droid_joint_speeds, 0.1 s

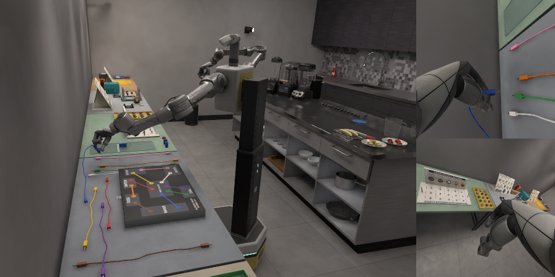R joints 57 114 -49 123 -80 51 -151, 463 -369 406, -1 7 -100, 100 9 0, 14, tips 16 29 122, 18 72 124, 7 47 80, -11 43 72. L joints -12 81 -16 92 19 -28 30, 506 762 128, 11 57 -82, -99 11 -5, 1, tips 18 -38 122, 19 -61 123, 7 -49 67, -11 -47 59. Torso joints 851. Base. Camera -761 1911 759, 43 -84 -32, -88 -47 4

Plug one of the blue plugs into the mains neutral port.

[0.00, -0.01, 0.00, -0.01, 0.00, 0.00, 0.00, 0.86, 0.000, 0.000, 0.000, 0.000, 0.000, 0.000, 0.000, 0.000, 0.000, 0.000, 0.000, 0.000, -0.54, -0.44, 0.60, -0.08, -1.05, 0.70, -0.39, 1.00, 0.005, -0.030, -0.025, 0.009, 0.025, -0.031, 0.000, 0.000, 0.000, 0.000, 0.000, 0.000, 0.000, 0.000, 0.000, 0.00]
